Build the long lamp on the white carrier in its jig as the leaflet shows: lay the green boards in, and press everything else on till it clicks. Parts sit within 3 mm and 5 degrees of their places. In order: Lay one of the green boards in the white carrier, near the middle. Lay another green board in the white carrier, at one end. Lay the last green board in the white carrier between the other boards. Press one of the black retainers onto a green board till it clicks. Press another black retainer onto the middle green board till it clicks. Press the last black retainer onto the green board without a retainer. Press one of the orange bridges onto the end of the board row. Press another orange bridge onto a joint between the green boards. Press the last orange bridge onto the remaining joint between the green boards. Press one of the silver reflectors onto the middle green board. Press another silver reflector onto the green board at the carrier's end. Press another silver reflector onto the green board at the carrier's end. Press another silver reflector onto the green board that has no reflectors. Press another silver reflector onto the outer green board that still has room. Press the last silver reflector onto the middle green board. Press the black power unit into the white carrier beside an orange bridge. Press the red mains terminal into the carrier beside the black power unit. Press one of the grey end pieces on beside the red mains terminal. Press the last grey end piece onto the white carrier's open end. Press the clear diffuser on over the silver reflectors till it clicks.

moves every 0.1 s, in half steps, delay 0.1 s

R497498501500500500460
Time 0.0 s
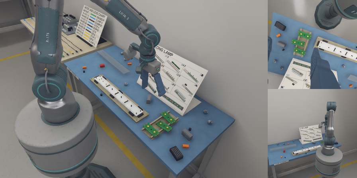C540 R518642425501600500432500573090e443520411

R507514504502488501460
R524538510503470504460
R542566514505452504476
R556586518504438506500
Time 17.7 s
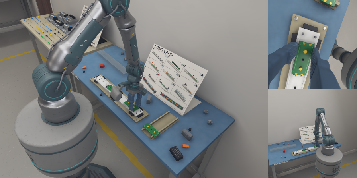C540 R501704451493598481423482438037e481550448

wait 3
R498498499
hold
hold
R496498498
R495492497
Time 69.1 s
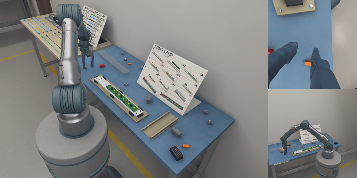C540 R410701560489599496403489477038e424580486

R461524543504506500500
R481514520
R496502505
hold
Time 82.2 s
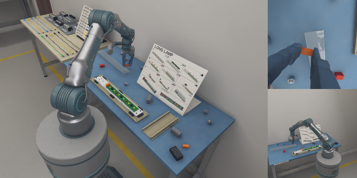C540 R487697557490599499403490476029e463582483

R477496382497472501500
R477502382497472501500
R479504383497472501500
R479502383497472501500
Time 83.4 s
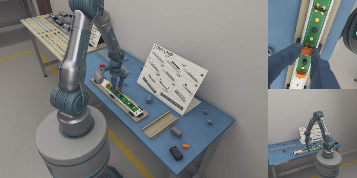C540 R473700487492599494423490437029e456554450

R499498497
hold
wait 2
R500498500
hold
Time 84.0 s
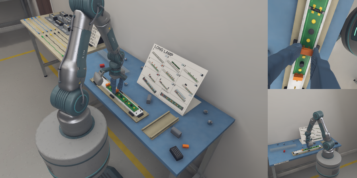C540 R473701486492599493423489437029e456554450

hold
hold
R501506498
R501512498500502500500
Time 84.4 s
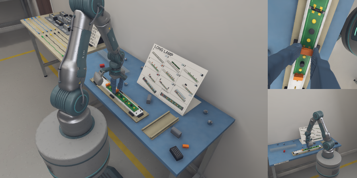C540 R473701486492599493423489437029e456554450

R499508502
R496502505
R499500502
R502500501
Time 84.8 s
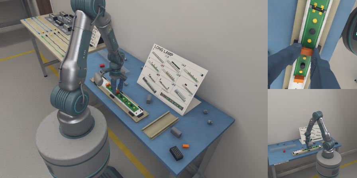C540 R473703486492599492423489438029e457555452

R499502497
R495502496
R495504496
R497508496
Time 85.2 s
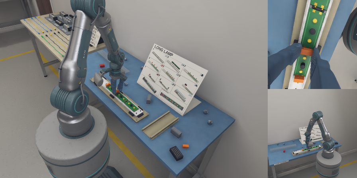C540 R473703486492599493423490437029e457555451

R499512497
R496518498
R496520498
R496522498
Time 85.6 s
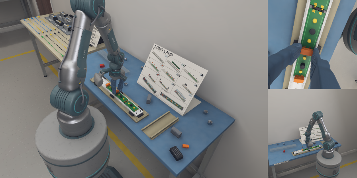C540 R473703486493600493423490437029e457555452

R496514498
R499506497
R499504497
hold
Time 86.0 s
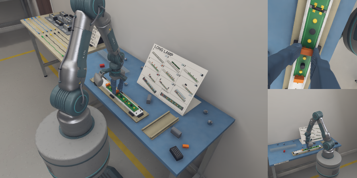C540 R473703486492599493423490437028e457555452

R498498499
hold
hold
R498492499
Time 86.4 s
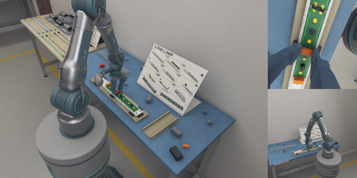C540 R473704486492599493423489437029e457555452

R498488499
R498490499
hold
R499506497
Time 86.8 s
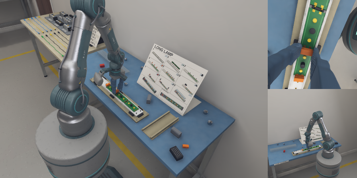C540 R473702487492599493423489437029e457555451

R499512497
R497518496
R497524496
R497528496
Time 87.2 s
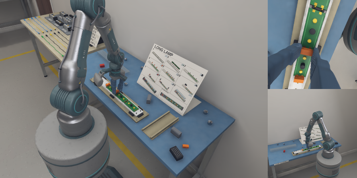C540 R473703486493600493423490437029e457555452

R497530496
hold
R500500500500500500500
hold
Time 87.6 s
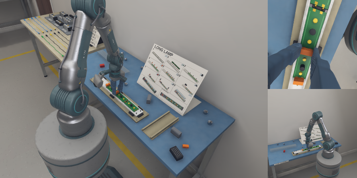C540 R473704486494600494423492437029e457555453

hold
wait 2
R498498499
R498496499496500503500
R497492501
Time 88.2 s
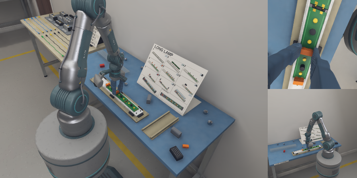C540 R473704486493600494423491437029e457555452

R497492501498500504500
hold
hold
R498498499
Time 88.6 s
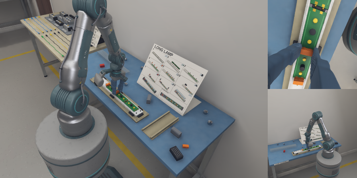C540 R473704486491599492423488438029e458556453

R498500499500500500512
hold
hold
hold
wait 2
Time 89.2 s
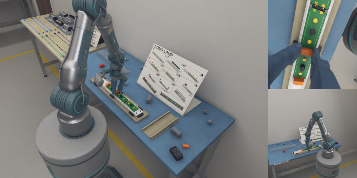C540 R473704486491599493423488437029e458556453

hold
R500500500
hold
hold
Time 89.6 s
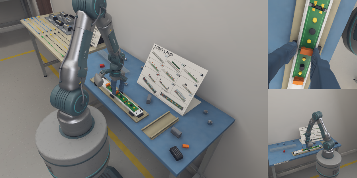C540 R473704486491599492423488437041e458556453

R499496497
R498494495500500500500
R496480494
R499468493500502500497
R519470476500506500497
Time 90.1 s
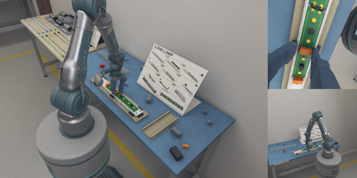C540 R473703486491599492423487438041e457555452

R541480453500512500500
R562488432500518500500
R576490417500524500500
R581492411501526498500
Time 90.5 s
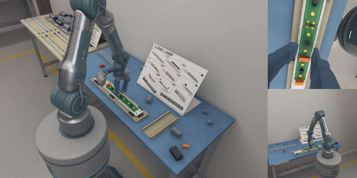C540 R481698477490599493418487444038e459552443

R582494409499528497500
R582496409497528496500
R582496409496526498500
R581496411498526499500
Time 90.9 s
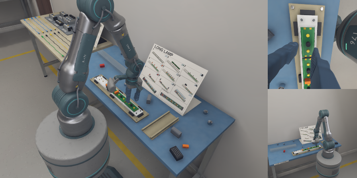C540 R499697458489599496408488463038e468551432

R581498411499528497500
R582498409497528496500
R582498409497528496500
R581500411497526496500
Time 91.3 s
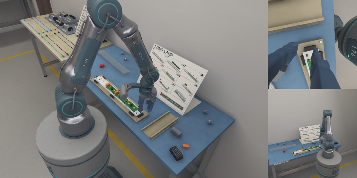C540 R517697438488599499402488482038e477552422

R580502410496526498500
R580502410496528498500
R580504410497526496500
R583506412497516496500
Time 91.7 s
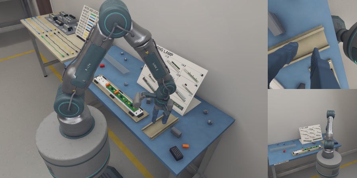C540 R535697418488599501401488503038e486556412

R586510415
R590516421498500499500
R590522430
R572528448
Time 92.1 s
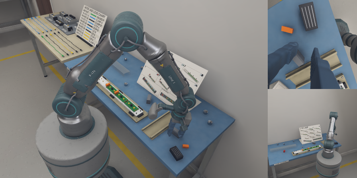C540 R553700400488599501401488510038e498564403

R548530466
R524518483
hold
R499498502
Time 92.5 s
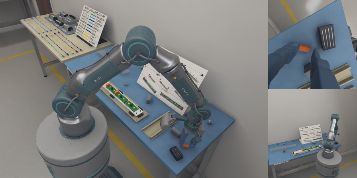C540 R565706391488599501401488510038e507573398

hold
hold
hold
R495498502
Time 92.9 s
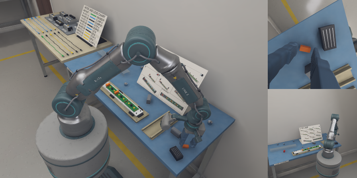C540 R565706391489599501401489510038e507573398

hold
hold
R497496501
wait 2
R497514501
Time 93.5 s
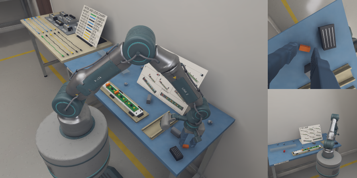C540 R565706392489599501401489509038e506573399

R498528499501498498500
R503524499
R503512499
hold
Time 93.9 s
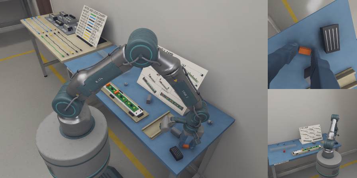C540 R565711392490599501401489508038e509575398

hold
R498496499500500500462
hold
hold
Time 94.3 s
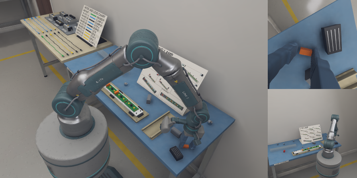C540 R566711392490599501401489509038e509576398

R497498501
hold
hold
hold
hold
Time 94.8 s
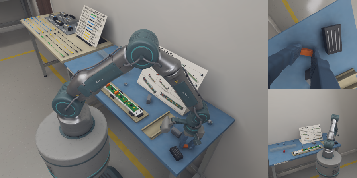C540 R566711392489599501401489509029e509576398

R497472501
R494450504
R476448517
R454462535
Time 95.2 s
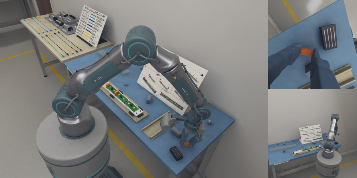C540 R565705392490599501401490509029e507573399

R432470558
R415476574500498500500
R409480582500484500500
R410484583501472503500
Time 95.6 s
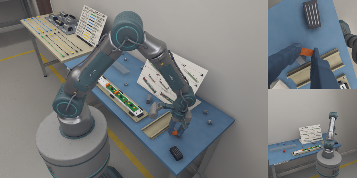C540 R550699406491600500401491507029e496563405

R411490586501464503500
R415494588501462503500
R413494587502460501500
R413496587504460502500
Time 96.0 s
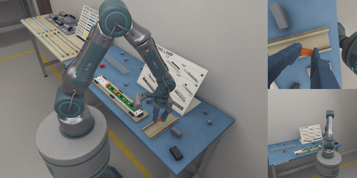C540 R531697425490599497403490480029e485556415

R412496589504462502500
R412498589501462503500
R411498586501460503500
R411500586502462501500
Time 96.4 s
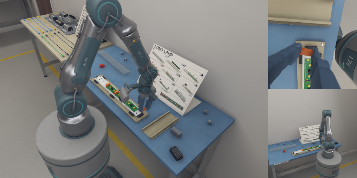C540 R512697444491599494413489453029e475552425

R411502586504472502500
R413506582503482504500
R431512569
R449518549502498501500
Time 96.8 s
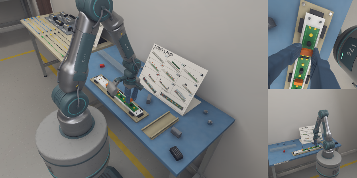C540 R494698462493599492423489437029e466551435

R474512525
R492504507
hold
hold
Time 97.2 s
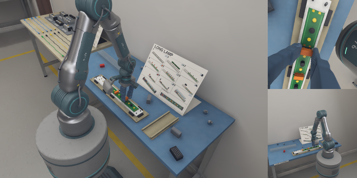C540 R489701467492599493423489437029e464552440

hold
hold
hold
R499498497
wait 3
R502504496
R503510495500502500500
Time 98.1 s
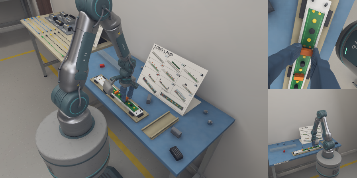C540 R489701467492599493423490437029e464552440

R499508497
R494502504
R496500503
R502500501
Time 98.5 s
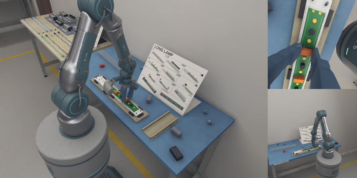C540 R489703466492599493422489438029e466553441

R499500497
R494500495
R495502496
R499506497
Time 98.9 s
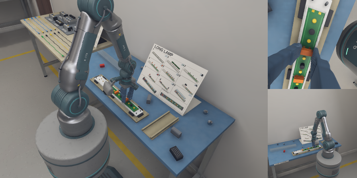C540 R489703466492599493422490438029e466553441

R500512500
R498516499
R498512499
hold
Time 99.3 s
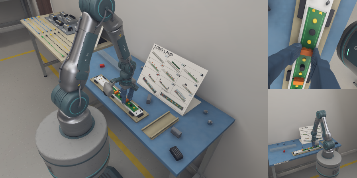C540 R489704466492599493422489438029e467554442

R498502499
R498494499
R498492499
hold
hold
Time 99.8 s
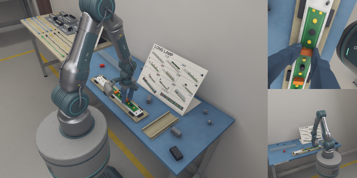C540 R489704466492599493423489438029e467554442

hold
R498496499
R498500499500500500512
hold
hold
